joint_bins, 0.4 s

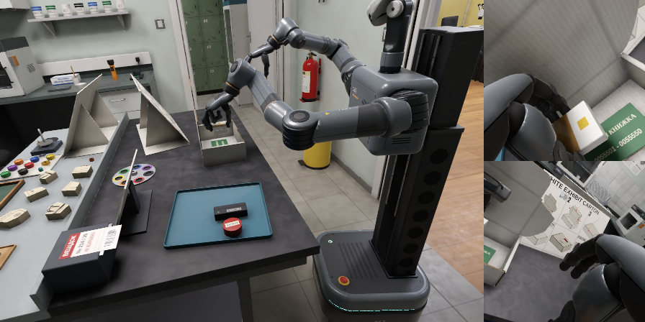R joints -18 103 50 133 86 -71 51, 489 -289 247, 20 0 -98, 98 0 20, 73, tips 17 2 124, 28 91 125, 6 92 125, -17 92 121. L joints 82 25 -58 87 46 -99 79, 641 -51 116, 0 1 -100, -98 -19 0, 49, tips 17 -12 123, 26 -78 124, 6 -78 125, -14 -43 56. Torso joints 512. Base. Camera 498 936 500, 6 -87 -48, -100 -2 -8

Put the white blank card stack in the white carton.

128 130 128 128 128 128 129 194 128 128 128 128 128 128 128 128 128 128 128 128 150 87 120 69 127 137 132 91 128 128 128 128 128 128 128 128 128 128 128 128 128 128 128 128
